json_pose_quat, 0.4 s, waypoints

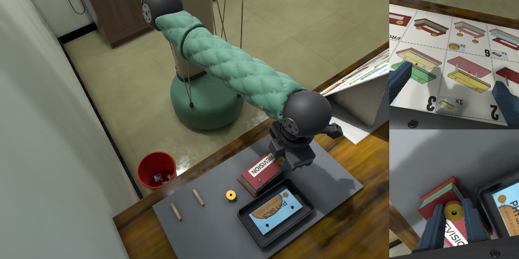R 875 -264 65, 0 0 -100, 97 -24 0, 24. L 806 195 245, 0 0 -100, 0 100 0, 110. Base. Camera 1020 -542 654, -51 20 -84, 50 86 -10
{"right": {"position": [0.875, -0.264, 0.065], "rotation": [0.002, 0.787, 0.617, 0.000], "gripper": 0.024}, "left": {"position": [0.806, 0.195, 0.245], "rotation": [0.001, 0.000, -1.000, 0.000], "gripper": 0.110}, "base": [0.000, 0.000, 0.000]}

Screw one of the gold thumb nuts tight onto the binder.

{"right": {"position": [0.876, -0.264, 0.066], "rotation": [0.002, 0.784, 0.621, -0.001], "gripper": 0.044}}
